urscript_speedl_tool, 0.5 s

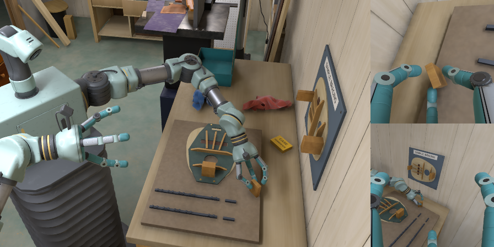R -160 573 621, 95 7 30, 26 33 -91, 142, tips 0 -82 147, 71 41 147, -71 41 147. L 253 958 800, 36 72 -59, -85 0 -52, 40, tips 0 27 147, 25 -14 146, -25 -15 146. Base. Camera 1033, 0 65 76, 100 0 0

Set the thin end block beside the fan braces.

speedl(in_tool([0.000, 0.000, 0.000, 0.00, 0.00, 0.00]), a=5) # right
rq_move(0) # right
set_thumb([0.000, 0.000, 0.000]) # right
set_index([0.000, 0.000, 0.000]) # right
set_middle([0.000, 0.000, 0.000]) # right
speedl(in_tool([-0.001, -0.001, 0.004, 0.00, 0.00, 0.00]), a=5) # left
rq_move(212) # left
set_thumb([0.000, -0.016, 0.000]) # left
set_index([-0.013, 0.007, 0.000]) # left
set_middle([0.013, 0.008, 0.000]) # left
set_base([0.000, 0.000, 0.000])
